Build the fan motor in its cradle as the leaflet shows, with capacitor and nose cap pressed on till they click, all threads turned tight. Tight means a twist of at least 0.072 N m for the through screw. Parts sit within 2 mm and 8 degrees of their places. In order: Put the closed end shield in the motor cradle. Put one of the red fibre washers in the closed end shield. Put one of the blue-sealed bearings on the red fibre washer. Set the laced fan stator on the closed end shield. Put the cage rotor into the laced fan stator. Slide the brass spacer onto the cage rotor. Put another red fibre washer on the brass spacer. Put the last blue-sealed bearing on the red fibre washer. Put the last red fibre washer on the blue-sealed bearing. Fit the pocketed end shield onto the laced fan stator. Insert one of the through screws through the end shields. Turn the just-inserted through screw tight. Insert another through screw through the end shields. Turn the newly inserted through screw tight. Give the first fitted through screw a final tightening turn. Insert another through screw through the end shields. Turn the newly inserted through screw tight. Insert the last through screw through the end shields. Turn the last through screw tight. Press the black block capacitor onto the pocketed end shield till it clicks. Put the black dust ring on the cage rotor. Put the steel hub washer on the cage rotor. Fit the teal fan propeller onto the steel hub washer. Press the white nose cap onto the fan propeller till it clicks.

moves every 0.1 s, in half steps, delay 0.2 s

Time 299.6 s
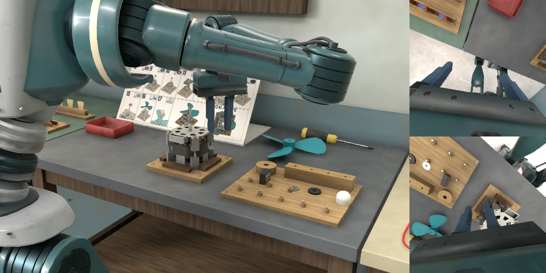C519 R505583498500600500402500479028e542538435 L390554536500600501593500464110e315510539

R589542465500582500500
R569546471500562500500
R542546482500540500500
R520540492500520498500
R507528497
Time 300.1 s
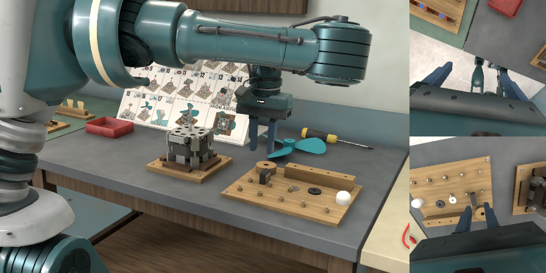C519 R527593490499600500411499547028e542528417 L390554536500600501593500464110e315510539

R500514500
hold
hold
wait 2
R498508500500496500500
R498516498498492502500
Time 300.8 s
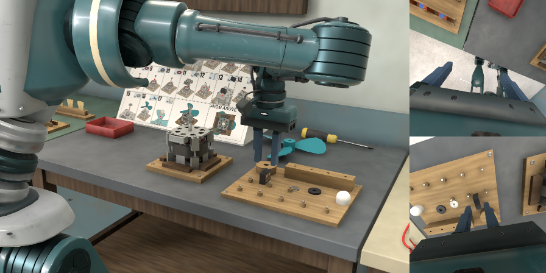C519 R529598489500600500414500551028e541528416 L390554536500600501593500464110e315510539

R499526496
R500530498500496500500
R500528500
R500520500
R500510500
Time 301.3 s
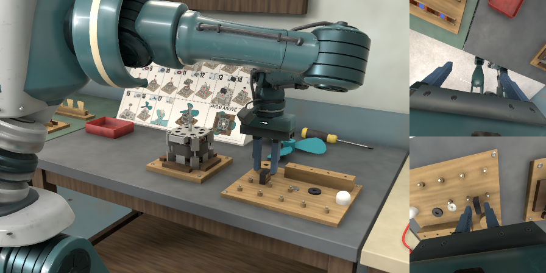C519 R529604489500600500412500548028e542529417 L390554536500600501593500464110e315510539

hold
hold
R500500500500500500472
hold
hold
hold
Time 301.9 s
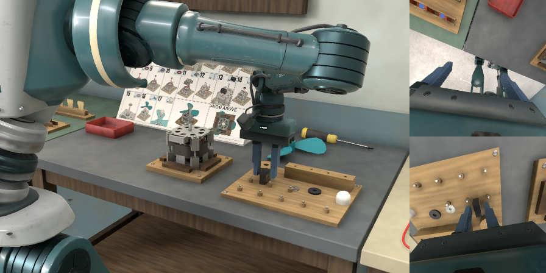C519 R529605489500600500412500547026e542530417 L390554536500600501593500464110e315510539

hold
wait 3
R500488500
R496474501500496500500
R482452507500484500500
R465436513500470500500
